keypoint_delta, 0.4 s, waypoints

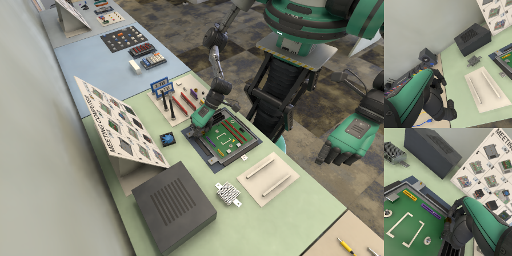R 13 690 502, 0 100 -2, -79 -1 -61, 6, tips 17 32 106, 19 61 108, 7 46 62, -10 43 55, -22 42 50. L 337 489 273, -1 100 0, 74 1 67, 24, tips 17 -20 107, 16 -74 108, 6 -44 74, -10 -40 66, -21 -39 59. Base. Camera 703, -4 79 61, 100 5 0

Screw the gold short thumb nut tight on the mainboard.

R500499499496501497505501505t501506496i501491495m500500501r500500501l500500500 L500500500503500504496500498t500500500i500500500m500500500r500500500l500500500 B500500500
